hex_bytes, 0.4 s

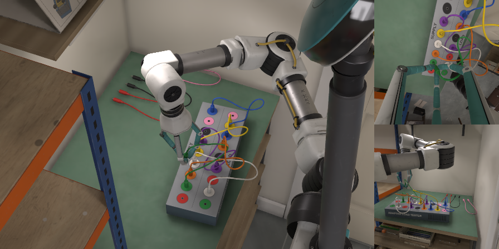R -13 1311 896, 15 99 -5, 84 -15 -52, 7, tips 0 -12 197, 8 5 197, -7 5 197. Base. Camera 1486, -1 79 61, 100 1 0

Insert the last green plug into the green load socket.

64FA9EAEC68A7B9780F388008197FB7EF8047FB80E7FD7F4800800800
